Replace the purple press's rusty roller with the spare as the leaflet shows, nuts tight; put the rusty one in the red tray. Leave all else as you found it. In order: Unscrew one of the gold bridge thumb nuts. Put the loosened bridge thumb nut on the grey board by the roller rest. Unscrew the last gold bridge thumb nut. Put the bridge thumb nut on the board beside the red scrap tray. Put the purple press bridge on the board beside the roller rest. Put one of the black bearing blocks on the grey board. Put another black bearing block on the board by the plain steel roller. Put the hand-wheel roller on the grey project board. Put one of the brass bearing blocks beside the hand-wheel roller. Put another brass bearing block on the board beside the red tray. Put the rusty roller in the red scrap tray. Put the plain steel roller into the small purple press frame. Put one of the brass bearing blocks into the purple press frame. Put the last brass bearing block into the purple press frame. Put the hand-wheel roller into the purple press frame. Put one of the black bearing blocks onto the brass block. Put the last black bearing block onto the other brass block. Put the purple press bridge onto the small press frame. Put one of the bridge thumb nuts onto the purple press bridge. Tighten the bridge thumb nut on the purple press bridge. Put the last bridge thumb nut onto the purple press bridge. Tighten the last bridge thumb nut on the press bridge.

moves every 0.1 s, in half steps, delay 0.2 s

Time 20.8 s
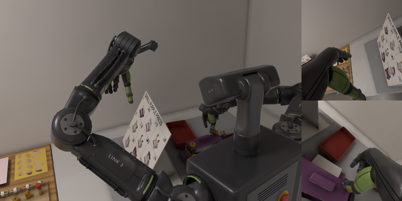C526 R555689553500600500465500594022t520522624i515574625m506544574r490540566l479539560e640636515 L467608487500600499557499418096t515512623i521394624m504394625r487393622l472396602e445591406

R525500506t495498500
R520498515t494501500
R511498519t495504500
R503496521t496507499
R493496519t498509499
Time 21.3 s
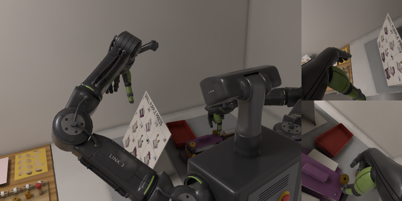C526 R562689554500600500465500594034t516510625i515574625m506544574r490540566l479539560e644637511 L467608487500600499557499418096t515512623i521394624m504394625r487393622l472396602e445591406

R484496512t501508499
R478496504t502506500
R474496497t504504500
R474498488
R480498481500500500500t505498501e486492509
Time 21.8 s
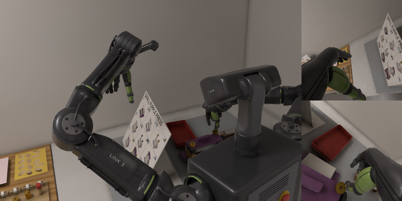C526 R559689558500600500465500594021t511523623i515574625m506544574r490540566l479539560e642637513 L467608487500600499557499418096t515512623i521394624m504394625r487393622l472396602e445591406

R489498476t504495501
R499498474t502494501
R509498476t500493501
R516496482t498494501
R522498490t496495500
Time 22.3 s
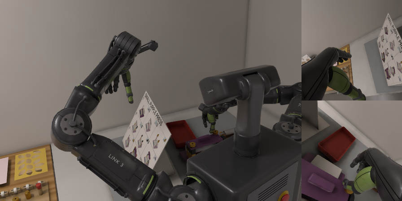C526 R555689553500600500465500594022t519522624i515574625m506544574r490540566l479539560e639636515 L467608487500600499557499418096t515512623i521394624m504394625r487393622l472396602e445591406

R524498495t494497500
R522498485t494500500
R516498473t496503500
R508498479t499503500
R502496490t501503499
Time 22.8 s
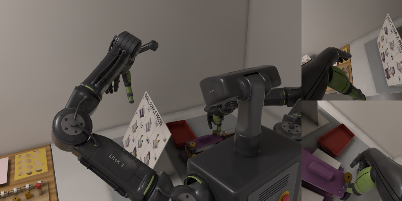C526 R560689550500600500465500594028t514516625i515574625m506544574r490540566l479539560e644636512 L467608487500600499557499418096t515512623i521394624m504394625r487393622l472396602e445591406

hold
Rt501501500
R499498498500502500500t501504500i500496500
R499500498500516500500
R498502496500534500500t500510500i500490500
R498500496500564500500t500511500i500489500
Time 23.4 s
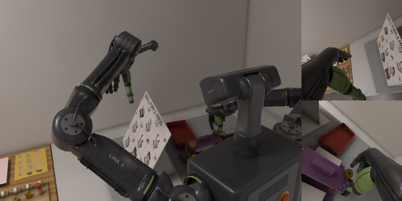C526 R561689548500600500466500594024t515520624i515573625m506544574r490540566l479539560e645637511 L467608487500600499557499418096t515512623i521394624m504394625r487393622l472396602e445591406

R498498496500584500500t500511500i500490500e428488545
R498498496502558499500t500501499i500497499
R498498496501522497500t501504498i501493497m500500497r500501498l500501498
Rt503509497i502490496r500500497l501500497
Rm500500497r500500497l501500497
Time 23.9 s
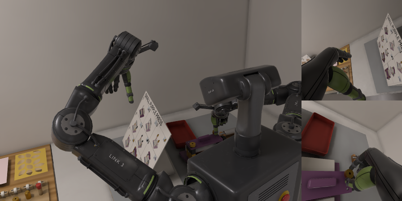C526 R561689548500600501516500599011t513529625i515565626m506544574r490540566l479539560e634635518 L467608487500600499557499418096t515512623i521394624m504394625r487393622l472396602e445591406

Rt503510498i502489497m500500497r500500497l501500497 L500498496
Rm500500497r500500497
R498496496500494500500m500500497r500500497l500500498
R498496496500464500500m500500497r500500497l500500498
R498496496500432500500
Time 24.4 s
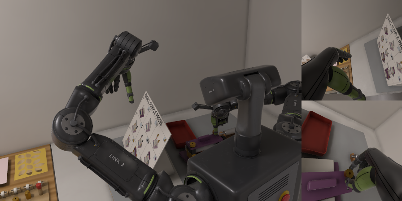C526 R561690548500600500518500598010t515529624i516565625m507544569r490540562l479539555e633635519 L467608487500600499557499418096t515512623i521394624m504394625r487393622l472396602e445591406

R500496496501418502500m500500497r500501497l500501498
R500496496501416502500
R498496496500416500500t498508497m500500497l500501498
R498494496500420500500
R498492496501438502500t493507498m500501498r500501499l500501499
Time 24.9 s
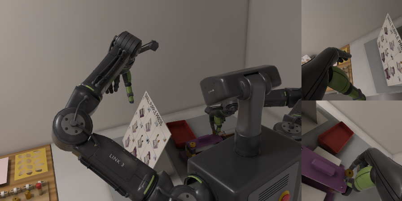C526 R561690548500600500461500592009t519531624i515565625m507544565r490540558l478540553e646637510 L468608487500600499557499418096t515512623i521394624m504394625r487393622l472396602e445591406

R502490499501464502500
R504486498
R504484500500502500500t493508497r499502499
Rt497509497i501490497
Rt502504499i500497500
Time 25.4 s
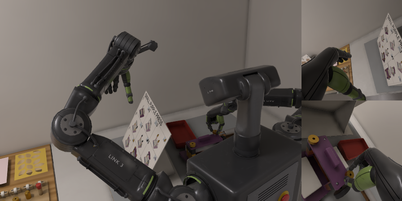C526 R560688547500600500424500565008t516530624i516563625m507545563r490541556l478541551e651638506 L467608487500600499557499418096t515512623i521394624m504394625r487393622l472396602e445591406

hold
Rt501492503i498509503m499499512r500497510l501498509
Rt500497502i499504502m499499511r501498509l501498508
Rt500494502i499506502m500499510r500498508l501498507
Rt500502500i500497500m500500502r500500502l500500501
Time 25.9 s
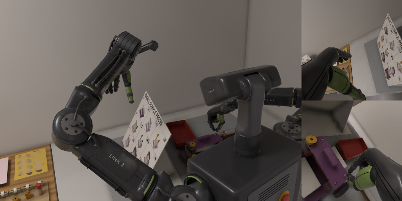C526 R561687548500600500425500566000t515538622i517555623m507544565r490542558l478541553e651638506 L467608487500600499557499418096t515512623i521394624m504394625r487393622l472396602e445591406

Rt500499500i500501500m500500501r500500501l500500501
Rt500504499i500496499m500500499l500500499
R499488498t500499500i500501500m500500501r500500501l500500501
R499474498t500502500i500497500m500500499r500501500l501500500
R492468493500502500500t500499500i500501500r499500500
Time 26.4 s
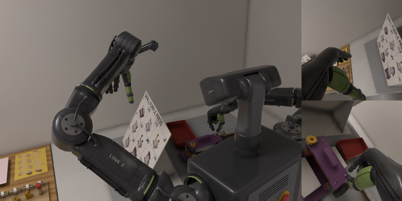C526 R561687548500600500425500566001t515535623i516559625m506543574r490540565l479539559e651638506 L467608487500600499557499418096t515512623i521394624m504394625r487393622l472396602e445591406

R481470482500508500500t500493501i499507501m500501500r500500499
R464476470500518500500t500486501i499515501m500500501r500500501
R448486460502526499500t500485501i499516501
R438490452502530499500i500510500
R432490448500534500500
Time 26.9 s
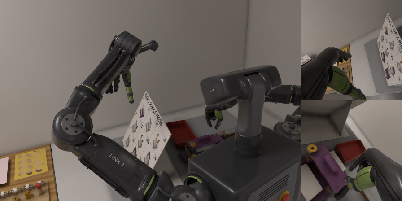C526 R557681545500600500430500571010t515529624i515564626m506544574r490540565l479539559e648636508 L467608487500600499557499418096t515512623i521394624m504394625r487393622l472396602e445591406

R432490448500536500500
R434492449500534500500e400476547
R445498457500528500500e408476534
R461508468500522500500
R477522480500514500500
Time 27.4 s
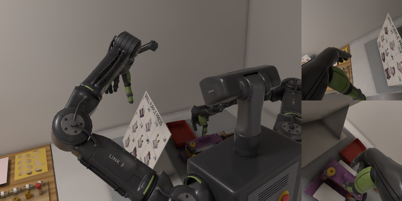C526 R539679532500600500455500589024t515519624i515574626m506544574r490541566l479539559e626632522 L467608487500600499557499418096t515512623i521394624m504394625r487393622l472396602e445591406

R490534489
R498530496
R501512497
hold
hold
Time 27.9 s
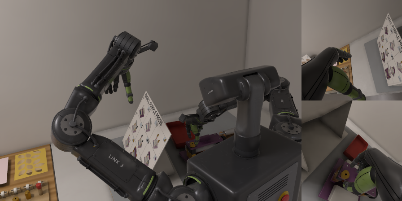C526 R533685528500600500465500594024t515519625i515574626m506544574r490541566l479539559e615632525 L467608487500600499557499418096t515512623i521394624m504394625r487393622l472396602e445591406

hold
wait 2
R502498499
hold
hold
R501502497
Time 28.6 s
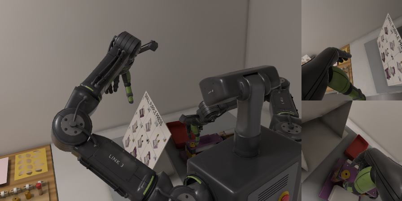C526 R533686528500600500465500594024t515519625i515574626m506544574r490541566l479539559e615632525 L467608487500600499557499418096t515512623i521394624m504394625r487393622l472396602e445591406

R499516498
R497530504
R492522517498500501500
R491506528
R500498524
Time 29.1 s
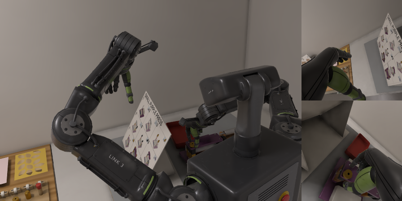C526 R532690529500600500465500594024t515519625i515574626m506544574r490541566l479539559e615634526 L467608487500600499557499418096t515512623i521394624m504394625r487393622l472396602e445591406

R511496519t501504500
R512498521t500508500
R505498524t500510499
R495498522t500512499
R486498518t502513499
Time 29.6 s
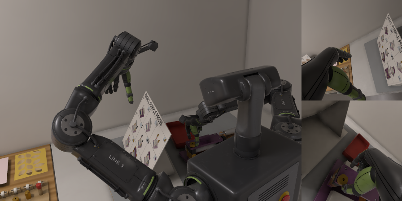C526 R533690535500600499465501594032t514512625i515574626m506544574r490541566l479539559e617635525 L467608487500600499557499418096t515512623i521394624m504394625r487393622l472396602e445591406

R477496507t504511499
R474496497t505507499
R476496487t504502499
R483496482t503499500
R490498478t500495501
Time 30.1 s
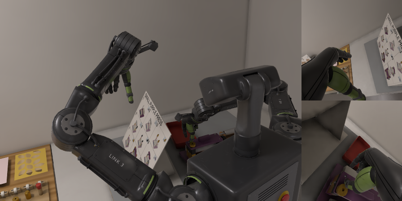C526 R529690538500600499465500594017t516526623i515574626m506544574r490541566l479539559e614635526 L467608487500600499557499418096t515512623i521394624m504394625r487393622l472396602e445591407

R498498477t498494501
R507498477t498491502
R515498480t497488502
R525500486t495487502
R531500495t493487501
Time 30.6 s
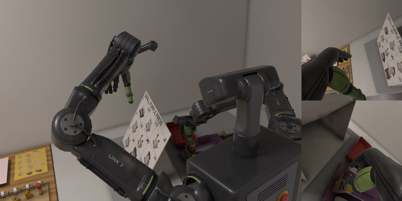C526 R527690534499600500465500594017t519527624i515574626m506544574r490541566l479539559e611635527 L467608487500600499557499418096t515512623i521394624m504394625r487393622l472396602e445591406

R531500505t491488500
R529500515t488493499
R519500522t490500499
R507500525t494504499
R495498518t502507500
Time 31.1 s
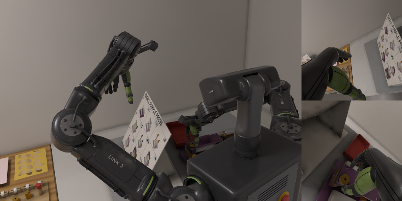C526 R533690534500600500466500594033t513511624i515574626m506544574r490541566l479539559e617635525 L467608487500600499557500418096t515512623i521394624m504394625r487393622l472396602e445591406

R485496511t505507500
R478496504
R475496498t506506501
R475498489t508504501
R475498481t511503501e474494506
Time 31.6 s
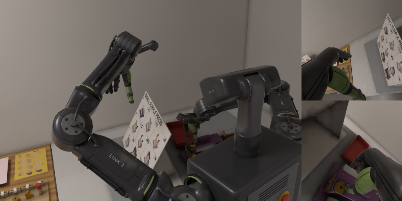C526 R531690539500600500465500594026t508517624i515574626m506544574r490541566l479539559e616635525 L467608487500600499557499418096t515512623i521394624m504394625r487393622l472396602e445591407

R481498474t512499501e478490504
R493498470t510494501e483496501
R507498472t506493501
R517496479t502493500
R522498490t498495500
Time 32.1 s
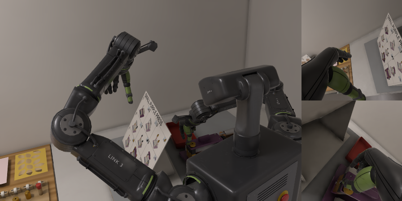C526 R526690534500600500465500594021t520523625i515574626m506544574r490541566l479539559e611634527 L466608487500600499557499418096t515512623i521394624m504394625r487393622l472396602e445591406

R525500497t496496500
R525500506t494498500
R522498514t492499500
R516498521t491503500
R508498527t490507499
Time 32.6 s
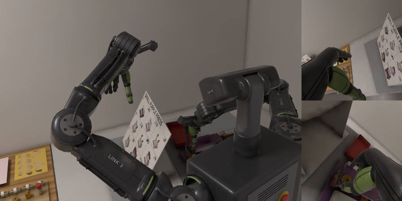C526 R532690533500600500465500594031t523513625i515574626m506544574r490541566l479539559e615635525 L467608487500600499557499418096t515512623i521394624m504394625r487393622l472396602e445591406

R498498525t492511499
R487498519t496513499
R476498509t500512499
R475498498t502507499
R476496487t503504500
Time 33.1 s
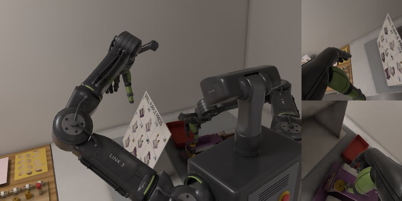C526 R532690538500600499465501594024t510519624i515574626m506544574r490541566l479539559e617635525 L467608487500600499557499418096t515512623i521394624m504394625r487393622l472396602e445591407

R483496482t504499501
R489498476t504496501
R498498477t504494501
R507500477t503491502
R516500477t502487502
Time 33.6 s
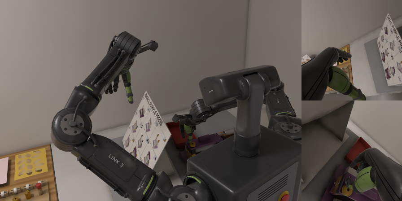C526 R527690536500600500465500594015t514529623i515574626m506544574r490541566l479539559e611635526 L467608487500600499557499418096t515512623i521394624m504394625r487393622l472396602e445591406

R523500483t499485502
R530500493t495485501
R531500505t493487501
R527500516t490492500
R517500523t491499500
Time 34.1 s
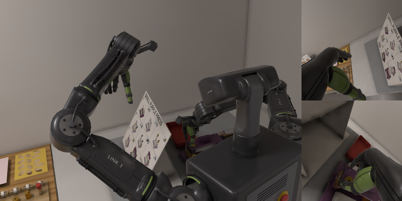C526 R530690532499600500465500594028t522516625i515574626m506544574r490541566l479539559e614635526 L467608486500600499557499418096t515512623i521394624m504394625r487393622l472396602e445591406

R507500525t493504500
R496498520t497506500
R486498513t500507500
R478496504t503507500
R475496498t506507500
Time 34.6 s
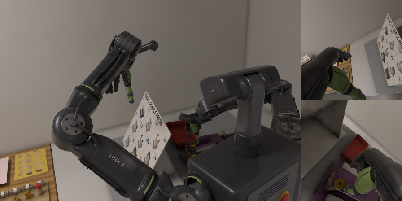C526 R533690538500600499465501594031t510513625i515574626m506544574r490541566l479539559e618635525 L467608487500600499557499418096t515512623i521394624m504394625r487393622l472396602e445591406

R477496489t508505500
R475496481t512504500
R481496474t514501501
R490498469t514495501
R504498471t508492501
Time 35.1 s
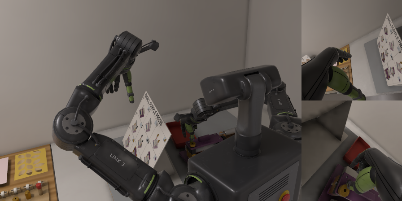C526 R527690537500600500465500594017t511527623i515574626m506544574r490541566l479539559e612635526 L467608488500600499557499418096t515512623i521394624m504394625r487393622l472396602e445591406

R516498477t503492501
R524496489t496496501
R526498494t493498501
R522500485t491499500
R519500474t490501500e505494497
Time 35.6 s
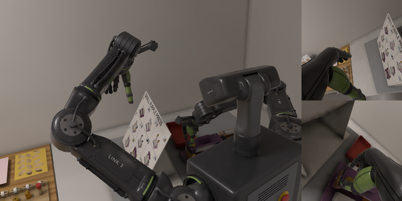C526 R529690532499600500465500594025t523519625i515574626m506544574r490541566l479539559e613635526 L467608487500600499557499418096t515512623i521394624m504394625r487393622l472396602e445591406

R512498479t492502499
Rt499501500
Rt502501500
hold
R498498501
